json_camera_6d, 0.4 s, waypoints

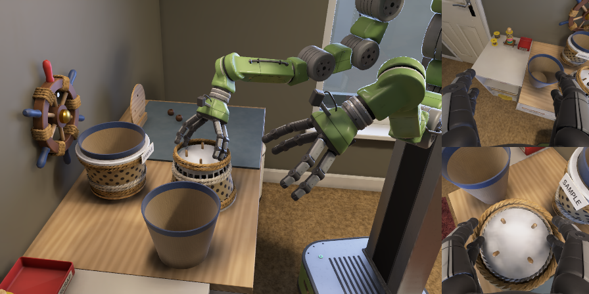R -62 4 1207, -36 93 -3, -82 -30 49, 121, tips 18 -69 146, 18 68 146, -18 65 148, -18 -65 147. L 116 32 783, -79 57 23, -13 -52 84, 126, tips 18 74 147, 18 -74 147, -18 -74 147, -18 74 147. Base. Camera 1613, 2 -85 -53
{"right": {"position": [-0.062, 0.004, 1.207], "rotation": [-0.448, -0.199, -0.872, -0.818, -0.302, 0.489], "gripper": 0.121, "thumb": [0.018, -0.069, 0.146], "index": [0.018, 0.068, 0.146], "middle": [-0.018, 0.065, 0.148], "ring": [-0.018, -0.065, 0.147]}, "left": {"position": [0.116, 0.032, 0.783], "rotation": [-0.599, -0.636, -0.487, -0.127, -0.525, 0.842], "gripper": 0.126, "thumb": [0.018, 0.074, 0.147], "index": [0.018, -0.074, 0.147], "middle": [-0.018, -0.074, 0.147], "ring": [-0.018, 0.074, 0.147]}, "base": [0.000, 0.000, 0.000]}

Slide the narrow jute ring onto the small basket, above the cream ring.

{"right": {"position": [-0.061, 0.010, 1.211], "rotation": [-0.450, -0.195, -0.872, -0.819, -0.301, 0.490], "gripper": 0.121, "thumb": [0.018, -0.069, 0.147], "index": [0.018, 0.068, 0.147], "middle": [-0.018, 0.095, 0.134], "ring": [-0.018, -0.096, 0.133]}, "left": {"position": [0.116, 0.032, 0.783], "rotation": [-0.599, -0.636, -0.487, -0.127, -0.525, 0.842], "gripper": 0.126, "thumb": [0.018, 0.074, 0.147], "index": [0.018, -0.074, 0.147], "middle": [-0.018, -0.074, 0.147], "ring": [-0.018, 0.074, 0.147]}, "base": [0.000, 0.000, 0.000]}
